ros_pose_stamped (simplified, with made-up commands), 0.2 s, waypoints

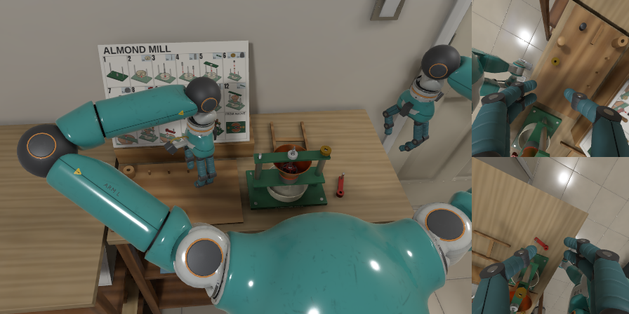R 393 -292 223, 0 0 -100, -90 -45 -1, 42, tips 0 -30 145, 12 29 147, -12 29 147. L 339 240 197, -7 13 -99, 90 43 -1, 42, tips 0 30 145, 12 -29 146, -12 -29 147. Base. Camera -191 207 890, 63 -8 -77, -9 -100 2
right_pose: {position: {x: 0.3935, y: -0.2918, z: 0.2235}, orientation: {x: -0.850, y: 0.527, z: -0.001, w: 0.003}}
right_gripper: {position: 0.0417}
right_thumb: {thumb_x: 0.0000, thumb_y: -0.0299, thumb_z: 0.1452}
right_index: {index_x: 0.0115, index_y: 0.0289, index_z: 0.1466}
right_middle: {middle_x: -0.0115, middle_y: 0.0288, middle_z: 0.1468}
left_pose: {position: {x: 0.3385, y: 0.2402, z: 0.1969}, orientation: {x: -0.533, y: -0.843, z: -0.034, w: 0.064}}
left_gripper: {position: 0.0422}
left_thumb: {thumb_x: 0.0000, thumb_y: 0.0303, thumb_z: 0.1450}
left_index: {index_x: 0.0115, index_y: -0.0288, index_z: 0.1465}
left_middle: {middle_x: -0.0115, middle_y: -0.0291, middle_z: 0.1467}
base: {forward: 0.0000, left: 0.0000, turn_left: 0.000}

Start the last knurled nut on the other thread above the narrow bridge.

right_pose: {position: {x: 0.3936, y: -0.2919, z: 0.2232}, orientation: {x: -0.850, y: 0.527, z: -0.001, w: 0.003}}
right_thumb: {thumb_x: 0.0000, thumb_y: -0.0294, thumb_z: 0.1454}
right_index: {index_x: 0.0115, index_y: 0.0290, index_z: 0.1465}
right_middle: {middle_x: -0.0115, middle_y: 0.0289, middle_z: 0.1467}
left_pose: {position: {x: 0.3351, y: 0.2612, z: 0.1694}, orientation: {x: -0.398, y: -0.914, z: -0.028, w: 0.072}}
left_gripper: {position: 0.0424}
left_thumb: {thumb_x: 0.0000, thumb_y: 0.0304, thumb_z: 0.1450}
left_index: {index_x: 0.0115, index_y: -0.0290, index_z: 0.1464}
left_middle: {middle_x: -0.0115, middle_y: -0.0290, middle_z: 0.1466}
base: {forward: 0.0001, left: 0.0000, turn_left: 0.000}
